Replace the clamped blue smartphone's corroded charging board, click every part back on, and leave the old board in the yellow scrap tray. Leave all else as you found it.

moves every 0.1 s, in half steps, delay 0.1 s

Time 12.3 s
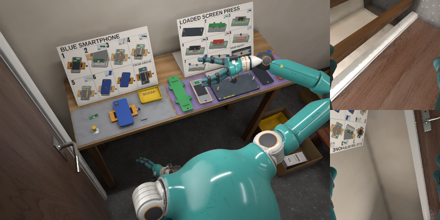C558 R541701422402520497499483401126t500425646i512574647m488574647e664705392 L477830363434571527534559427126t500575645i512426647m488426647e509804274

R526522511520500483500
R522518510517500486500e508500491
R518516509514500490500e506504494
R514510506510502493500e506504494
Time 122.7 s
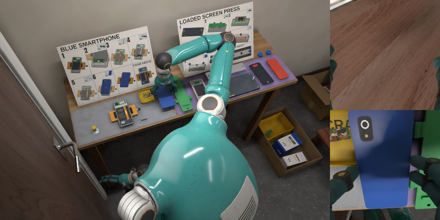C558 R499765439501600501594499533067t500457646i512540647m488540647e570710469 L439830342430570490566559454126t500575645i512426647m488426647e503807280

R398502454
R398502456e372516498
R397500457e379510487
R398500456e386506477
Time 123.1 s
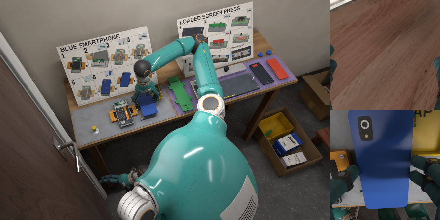C558 R477766429502600500594498533067t500457646i512540647m488540647e540716472 L439830342430570490566559454126t500575645i512426647m488426647e503807280

R403502457
R410500461
R430500469
R452500479
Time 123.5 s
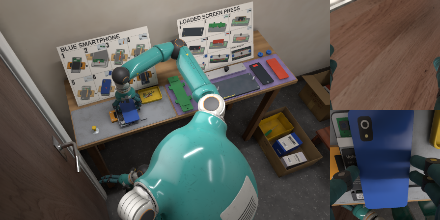C558 R457766420502600500594498533067t500457646i512540647m488540647e517717466 L439830342430570490566559454126t500575645i512426647m488426647e503807280

R474500491
hold
R500500500499500503500
hold
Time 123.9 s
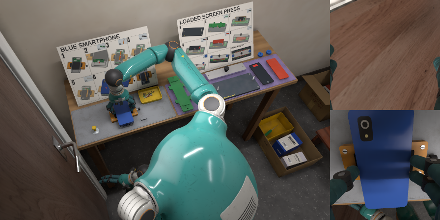C558 R452766418501600500594499533067t500457646i512540647m488540647e510717463 L439830342430571490566559454126t500575645i512426647m488426647e503807280

hold
R501506502
R501510502
R503512501
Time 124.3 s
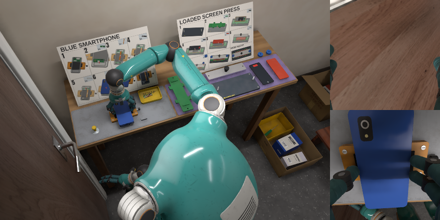C558 R452766418500600500594500533067t500457646i512540647m488540647e511718463 L439830342430571490566559454126t500575645i512426647m488426647e503807280

R500510500
R500508500
R500506500
hold
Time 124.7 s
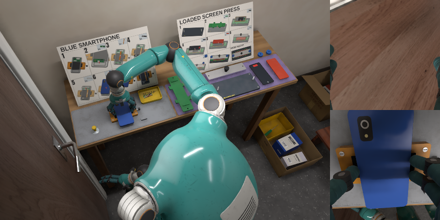C558 R452768418500600500594500533066t500457646i512540647m488540647e511719464 L439830342430571490566559454126t500575645i512426647m488426647e503807280

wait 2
Rt500502500i500499500m500499500
Rt500501500i500499500m500499500
Rt500498500i500502500m500502500
Rt500497500i500503500m500503500
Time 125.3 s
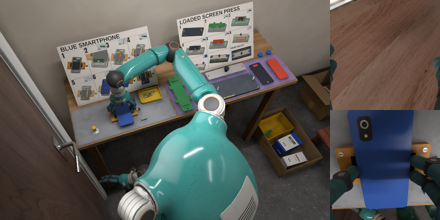C558 R452768419501600500594499533067t500456646i512540647m488540647e511719464 L439830342430570490566559454126t500575645i512426647m488426647e503807280

Rt500496500i500505500m500505500
Rt500495500i500506500m500506500
Rt500498500
hold
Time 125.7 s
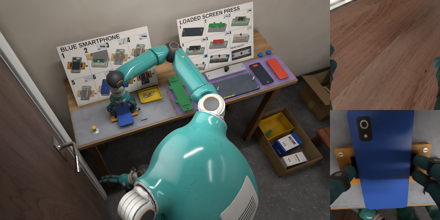C558 R452769419501600500594499533077t500451646i512546647m488546647e511719464 L439830342430570490566559454126t500575645i512426647m488426647e503807280

R500498500
R500494500
R498486501
R496480499
R495482497
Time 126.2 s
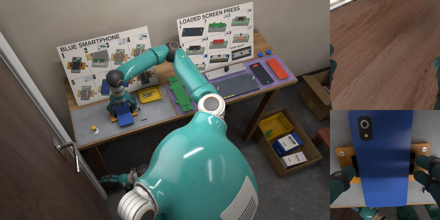C558 R452767419500600500594500533079t500451646i512547647m488547647e511719464 L439830342430570490566559454126t500575645i512426647m488426647e503807280

hold
R500498500
hold
hold
Rt500509500i500492500m500492500
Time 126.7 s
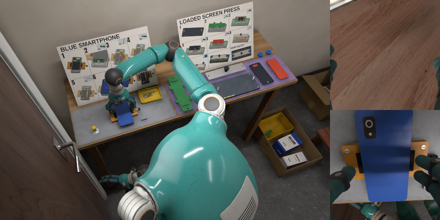C558 R452765418500600500594500533079t500451646i512547647m488547647e510717463 L439830342430570490566559454126t500575645i512426647m488426647e503807280

Rt500513500i500488500m500488500
Ri500488500m500488500
Rt500511500i500488500m500488500
Rt500503499i500497500m500497500
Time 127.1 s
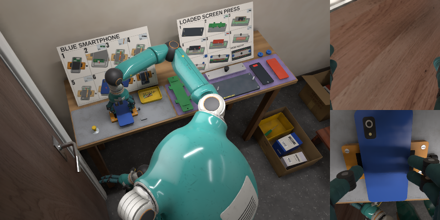C558 R452765418500600500594500533056t500463646i512536647m488536647e510717463 L439830342430571490566559454126t500575645i512426647m488426647e503807280

Rt500514497i500490498m500490498
Rt500505500i500495500m500495500
Rt500511498i500491499m500491499
Rt500498501i500499501m500499501
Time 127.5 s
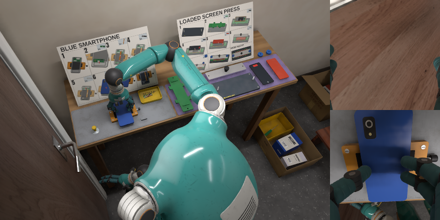C558 R452765418500600500594500533038t500473645i512528646m488528646e510717463 L439830342430570490566559454126t500575645i512426647m488426647e503807280

hold
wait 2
Ri500501500m500501500
hold
hold
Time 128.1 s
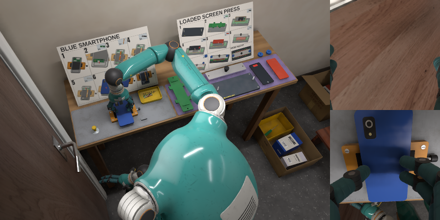C558 R452765418500600500594500533039t500471645i512527647m488527647e510717463 L439830342430570490566559454126t500575645i512426647m488426647e503807280

R500504500
R502510499
R502516499
R500518500
R500518500
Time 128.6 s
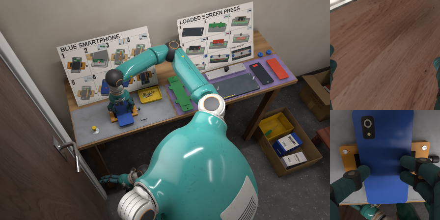C558 R452767418500600500594500533039t500471645i512528647m488528647e511718463 L439830342430570490566559454126t500575645i512426647m488426647e503807280

R500524500
R500526500
R500528500t500499501
Rt500500501
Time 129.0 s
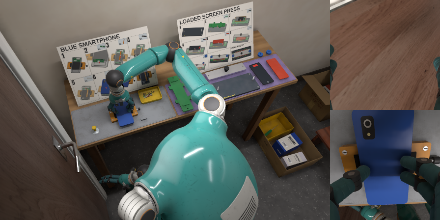C558 R452767418500600500594500533040t500472645i512528646m488528646e511719463 L439830342430570490566560454126t500575645i512426647m488426647e503807280

R501528502t500504500i500497500m500497500
Rt500509498i500493499m500493499
R501526502t500511497i500491498m500491498
R501516502i500491499m500491499
R498502501
R496488499t500502500i500495500m500496500
